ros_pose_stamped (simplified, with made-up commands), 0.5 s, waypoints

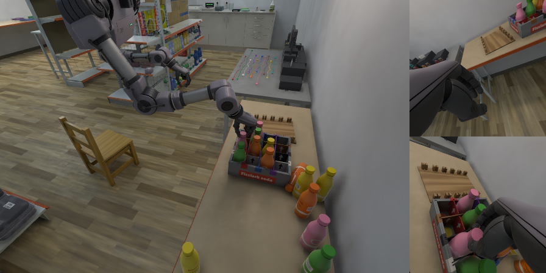R 576 -239 956, -1 0 -100, 93 36 -1, 21, tips 16 28 124, 22 64 125, 5 64 125, -12 43 56, -28 40 50. L 267 276 965, 5 -11 -99, -100 3 -5, 20, tips 15 -29 124, 22 -64 125, 5 -65 125, -11 -41 66, -27 -38 60. Base. Camera 417 -938 1496, -1 78 -62, 100 0 -2
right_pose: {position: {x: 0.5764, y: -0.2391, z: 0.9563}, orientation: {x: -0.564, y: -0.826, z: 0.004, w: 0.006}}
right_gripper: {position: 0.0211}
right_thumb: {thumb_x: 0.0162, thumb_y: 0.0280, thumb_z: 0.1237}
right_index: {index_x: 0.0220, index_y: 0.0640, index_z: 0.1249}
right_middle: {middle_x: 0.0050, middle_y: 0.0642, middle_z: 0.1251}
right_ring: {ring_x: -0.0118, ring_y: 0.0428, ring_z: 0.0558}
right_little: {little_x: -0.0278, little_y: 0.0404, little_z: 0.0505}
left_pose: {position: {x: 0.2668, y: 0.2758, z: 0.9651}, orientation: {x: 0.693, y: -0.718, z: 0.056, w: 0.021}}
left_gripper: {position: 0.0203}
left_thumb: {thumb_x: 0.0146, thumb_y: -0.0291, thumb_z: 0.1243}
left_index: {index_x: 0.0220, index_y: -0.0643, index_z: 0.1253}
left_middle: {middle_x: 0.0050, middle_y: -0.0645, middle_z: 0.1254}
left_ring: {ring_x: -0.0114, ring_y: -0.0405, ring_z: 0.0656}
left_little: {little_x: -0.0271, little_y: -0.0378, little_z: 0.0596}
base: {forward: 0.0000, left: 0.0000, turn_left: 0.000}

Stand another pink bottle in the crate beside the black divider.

right_pose: {position: {x: 0.5776, y: -0.2392, z: 0.9485}, orientation: {x: -0.564, y: -0.826, z: 0.003, w: 0.003}}
right_gripper: {position: 0.0080}
right_thumb: {thumb_x: 0.0164, thumb_y: 0.0280, thumb_z: 0.1237}
right_index: {index_x: 0.0220, index_y: 0.0629, index_z: 0.1248}
right_middle: {middle_x: 0.0050, middle_y: 0.0633, middle_z: 0.1251}
right_ring: {ring_x: -0.0117, ring_y: 0.0429, ring_z: 0.0558}
right_little: {little_x: -0.0276, little_y: 0.0405, little_z: 0.0504}
left_pose: {position: {x: 0.2676, y: 0.2756, z: 0.9650}, orientation: {x: 0.693, y: -0.718, z: 0.056, w: 0.021}}
left_gripper: {position: 0.0208}
left_thumb: {thumb_x: 0.0147, thumb_y: -0.0291, thumb_z: 0.1243}
left_index: {index_x: 0.0219, index_y: -0.0650, index_z: 0.1251}
left_middle: {middle_x: 0.0050, middle_y: -0.0650, middle_z: 0.1254}
left_ring: {ring_x: -0.0114, ring_y: -0.0405, ring_z: 0.0657}
left_little: {little_x: -0.0273, little_y: -0.0377, little_z: 0.0597}
base: {forward: -0.0001, left: 0.0000, turn_left: 0.000}
